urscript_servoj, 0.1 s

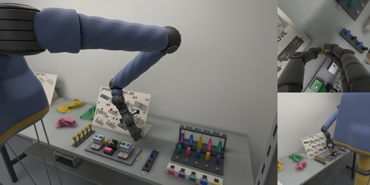R joints 85 36 -131 113 -76 -29 -43, 564 -365 859, 5 -43 -90, -82 -54 21, 5, tips 0 -16 176, 15 8 176, -15 15 178. Torso joints 916. Base. Camera -277 -783 1543, 83 40 -38, 42 -91 -3
servoj([1.4809, 0.6243, -2.2942, 1.9669, -1.3216, -0.5062, -0.7581])
rq_move(247)
set_thumb([0.000, -0.016, 0.176])
set_index([0.015, 0.008, 0.176])
set_middle([-0.015, 0.015, 0.178])
set_torso([0.916])
set_base([0.000, 0.000, 0.0000])

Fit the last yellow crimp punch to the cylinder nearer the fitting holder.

servoj([1.5064, 0.6001, -2.2671, 1.9100, -1.3567, -0.2642, -0.4162])
rq_move(255)
set_thumb([0.000, -0.012, 0.175])
set_index([0.015, 0.007, 0.176])
set_middle([-0.015, 0.010, 0.177])
set_base([0.000, 0.000, -0.0005])
